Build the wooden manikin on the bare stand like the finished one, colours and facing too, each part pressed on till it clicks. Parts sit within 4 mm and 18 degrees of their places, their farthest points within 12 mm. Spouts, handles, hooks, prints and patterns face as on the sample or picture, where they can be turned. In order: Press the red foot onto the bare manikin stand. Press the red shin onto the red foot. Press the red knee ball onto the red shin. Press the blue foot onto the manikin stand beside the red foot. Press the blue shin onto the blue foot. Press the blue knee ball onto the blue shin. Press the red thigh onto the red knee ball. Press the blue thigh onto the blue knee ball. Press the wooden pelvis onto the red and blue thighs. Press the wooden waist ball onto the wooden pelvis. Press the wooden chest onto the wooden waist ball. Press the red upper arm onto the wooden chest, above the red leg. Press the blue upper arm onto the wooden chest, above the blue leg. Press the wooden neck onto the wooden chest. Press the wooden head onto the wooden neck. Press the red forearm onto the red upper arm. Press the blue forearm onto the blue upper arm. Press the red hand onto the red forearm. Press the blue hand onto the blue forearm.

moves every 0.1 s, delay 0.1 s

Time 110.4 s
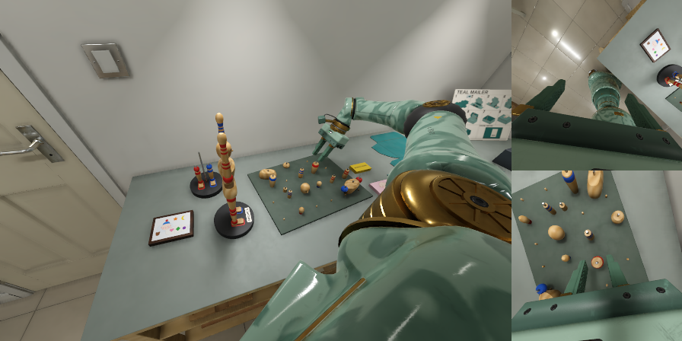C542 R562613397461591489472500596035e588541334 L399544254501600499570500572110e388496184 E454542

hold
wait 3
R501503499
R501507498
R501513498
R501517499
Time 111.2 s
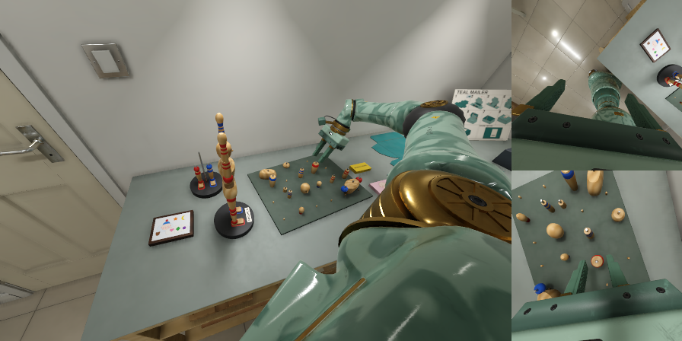C542 R563615397461592489472500596035e587541334 L399544255501600499570500572110e388496184 E454542

R501519499
R500518500
R500514500
R500509500
hold
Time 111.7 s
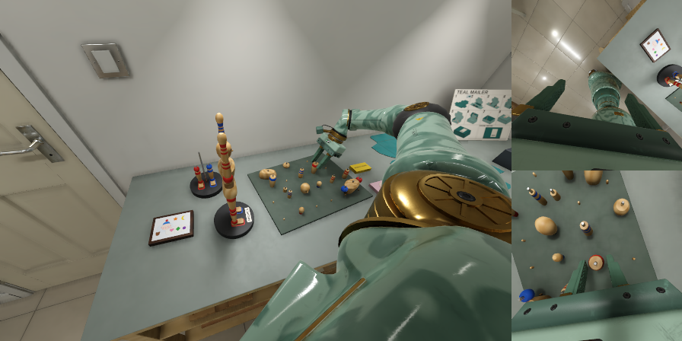C542 R563624397461591489472500596035e584543337 L399544254501600499570500572110e388496184 E454542

R500501499
hold
hold
R500499500500500500465
hold
hold
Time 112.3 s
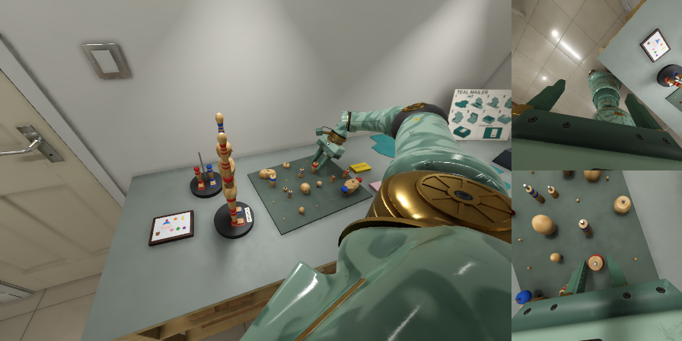C542 R563625396461591489472500596027e583543337 L399544254501600499570500572110e388496184 E454542

hold
R500499499
R500494499
R499487500
R489478500
R476472499
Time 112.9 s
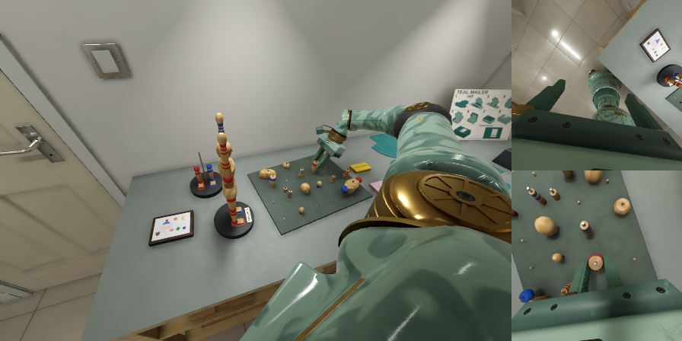C542 R563622396461592489472500596026e585543336 L399544254501600499570500572110e388496184 E454542

R463471499
R455473499
R450476499
R449477499
R449477499
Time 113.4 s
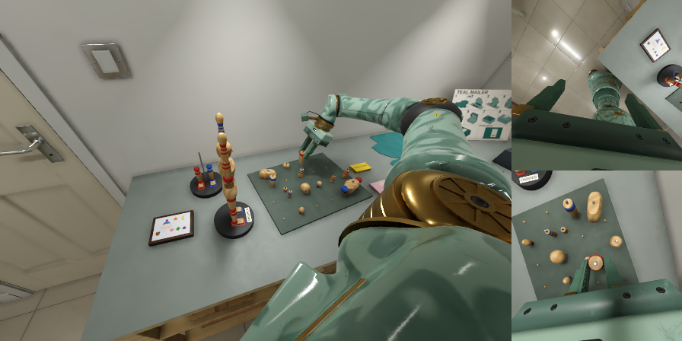C542 R544609397461592489472500596026e586540336 L399544255501600499570500572110e388496184 E454542

R450477499
R450478500499500500500e478490514
R450478500
R450477500
R450477499
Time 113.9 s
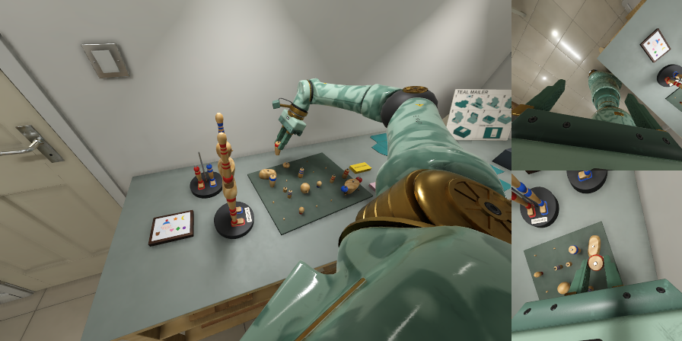C542 R517597397461591488472500596026e575536342 L399544254500600499570501572110e388496184 E454542

R451477500
R450477500
R450478499
R449477499
R449477499
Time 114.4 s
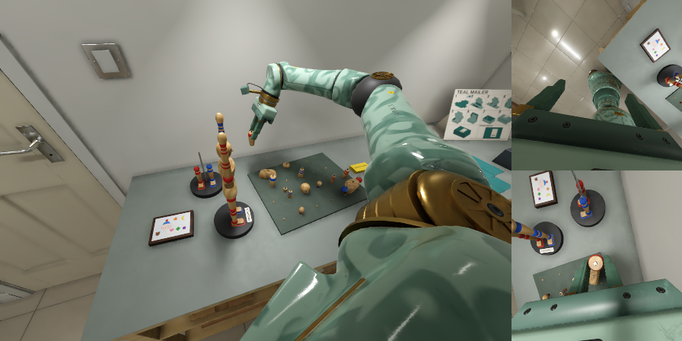C542 R490586397461591488472501596026e559531348 L399544254500600499570501572110e388496184 E454542

R450478499501500500500
R449479497
R449481494
R449485487
R452491481
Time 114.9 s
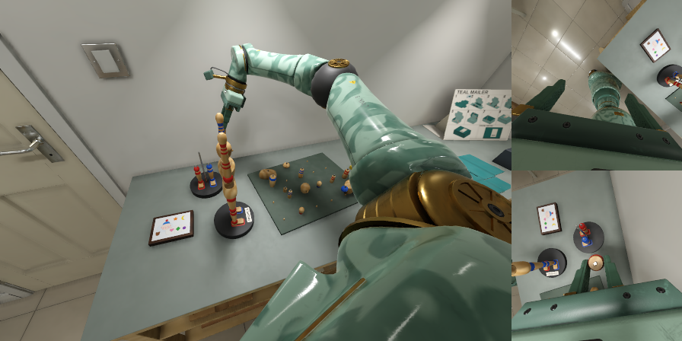C542 R463575396461591488472500596026e535526350 L399544254500600499570501572110e388496184 E454542

R457499472
R465510466
R474525468e497508501
R483537475e498512502
R491540484e498516503
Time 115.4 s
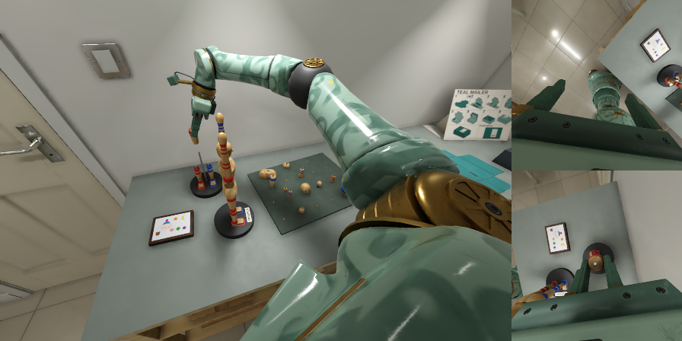C542 R443576384461591489472500596026e525527349 L399544254501600499570500572110e388496184 E454542

R496535492
R500525497500500500500
R501516499
R501507500
hold
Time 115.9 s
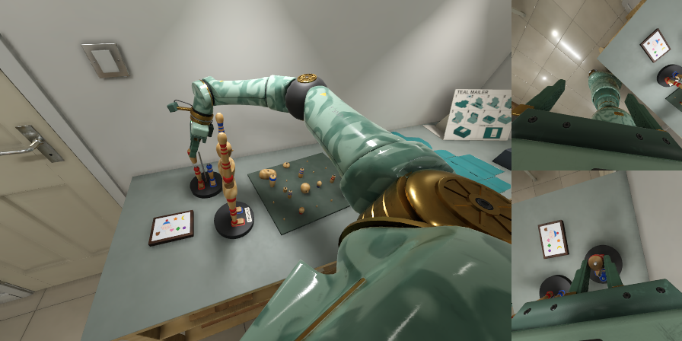C542 R439593378461591488472500596026e524533350 L399544254501600499570500572110e388496184 E454542

hold
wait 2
R500501500
R499504500500500501500
R499506500
R500507500500500501500
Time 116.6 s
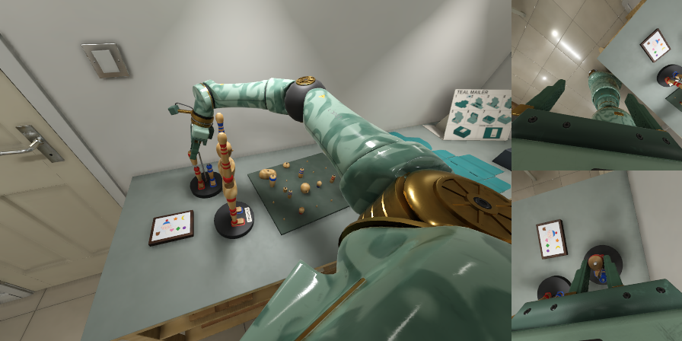C542 R439596378460591489472500596026e524534350 L399544254501600499570500572110e388496184 E454542

R501506500
R501505500
R500506500
R499507500
R499508500
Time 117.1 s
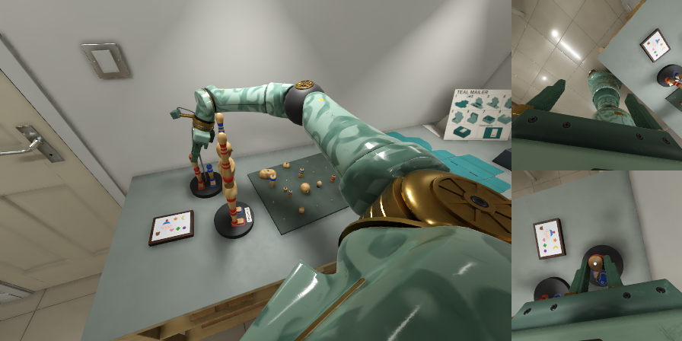C542 R439599378460591488472500596026e524536350 L399544254501600499570500572110e388496184 E454542

R499508499
R499510499
R499512500
hold
hold
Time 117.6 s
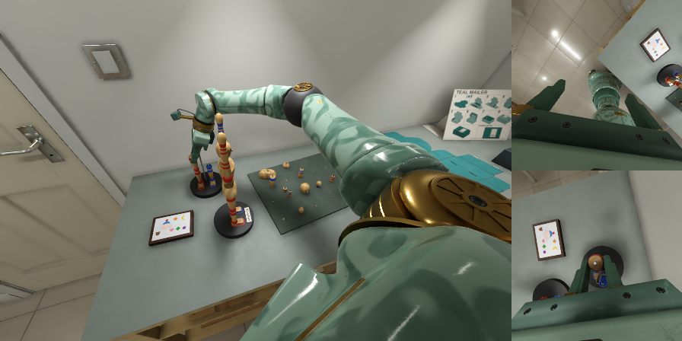C542 R438600379459590489472500596026e523538350 L399544255500600499570500572110e388496185 E454542

hold
R500506500
R501502499
R501501499
R501500499
hold
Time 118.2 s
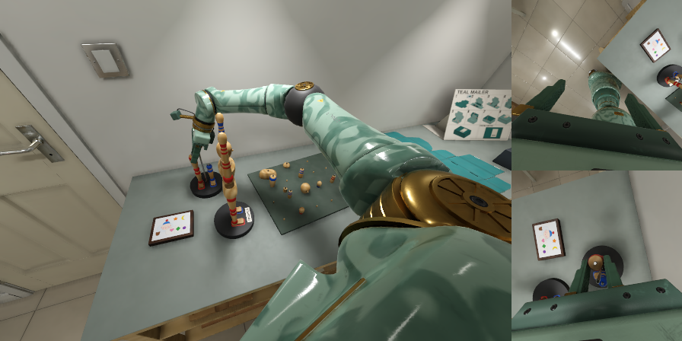C542 R439600378459591489472500596025e524537350 L399544254501600499570500572110e388496184 E454542

hold
R500500499500500500510
hold
hold
hold
hold
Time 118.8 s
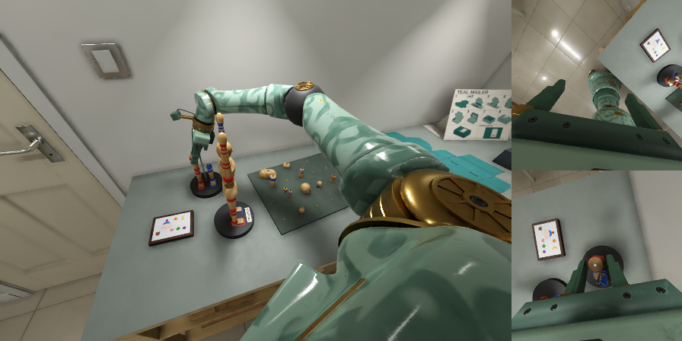C542 R439600378459591489472499596035e524537350 L399544254501600499570500572110e388496184 E454542

R501494500
R502487500
R509478500500500499500
R519473499
R535480499500500498500
R547490499501500497500
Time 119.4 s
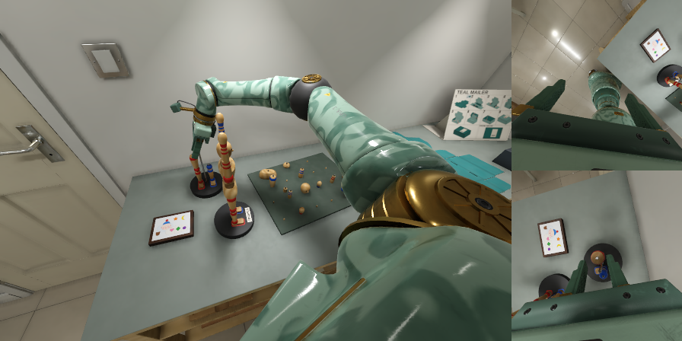C542 R443592378460591489472500596035e528533350 L399544254501600499570500572110e388496184 E454542

R553500499501500496500
R554506499501500496500
R554512499500500496500
R552515499500500496500
R552518499500500496500
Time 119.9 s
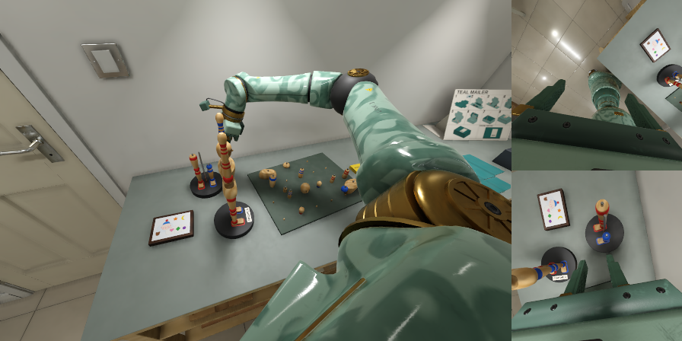C542 R468592378465593491473499596035e552531350 L399544254501600499570500572110e388496184 E454542

R551519499501500496500
R551520499501500496500
R550521499501499496500
R548521499500500496500
R546521499500500496500
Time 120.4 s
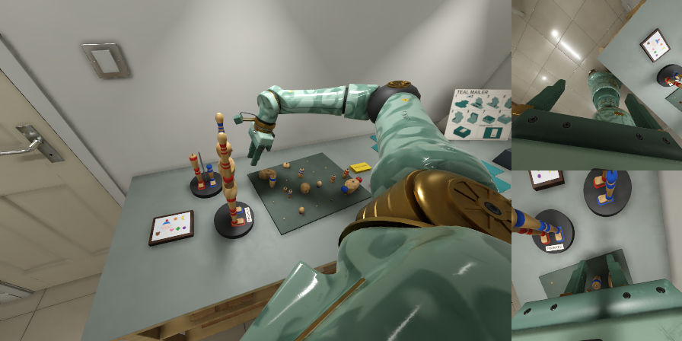C542 R495602377472596493472499596035e571536344 L399544254501600499570500572110e388496184 E454542

R539520499500500497500
R530518499501500498500
R519514499
R509509500500500499500
R503505500
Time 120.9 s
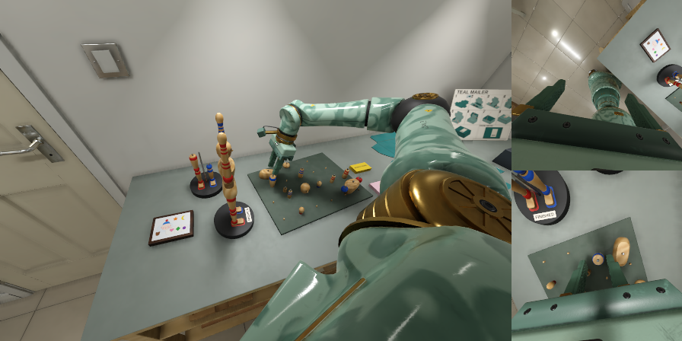C542 R513612376476597493472500596035e582539338 L399544254501600499570500572110e388496184 E454542

hold
hold
hold
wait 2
R500503500
R500507500
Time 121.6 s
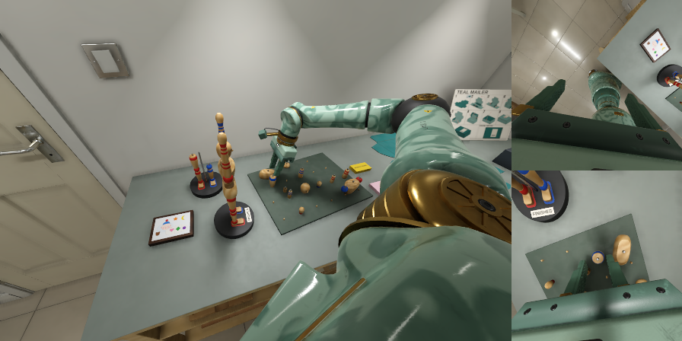C542 R514613377476597493472500596035e582539338 L399544254501600499570500572110e388496184 E454542

R500513500
R500517500
R500519500
R500517500
R500513500
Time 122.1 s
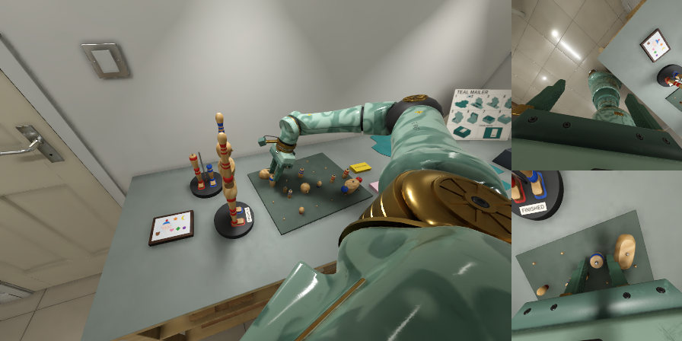C542 R514621377477597493472501596035e580540339 L399544254501600499570500572110e388496184 E454542

R501508500
R501504500
hold
hold
hold
R500499500500500500464
